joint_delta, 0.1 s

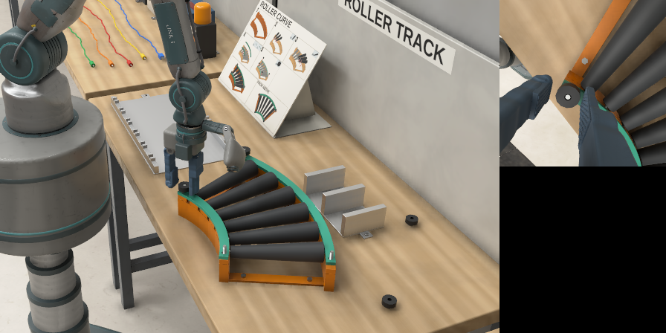R joints 56 33 134 0 13 98, 240 -313 934, 0 1 -100, 44 -90 -1, 41. Torso joints 295. Base. Camera -552 -1433 1838, 56 64 -52, 77 -64 3

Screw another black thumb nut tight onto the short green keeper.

R488499504512497200500 B500500500
